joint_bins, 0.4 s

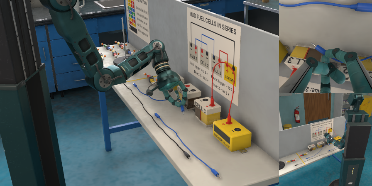R joints -44 14 95 -46 -111 -59, 447 211 64, 40 8 -91, -10 99 5, 13, tips 0 28 103, 7 4 149, -7 4 149. Torso joints 697. Base. Camera 603 -1206 743, -20 89 -40, 98 19 -7

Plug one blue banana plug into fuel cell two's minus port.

141 115 170 181 132 192 20 128 128 128 128 128 128 128 128 128 128 128 128 128
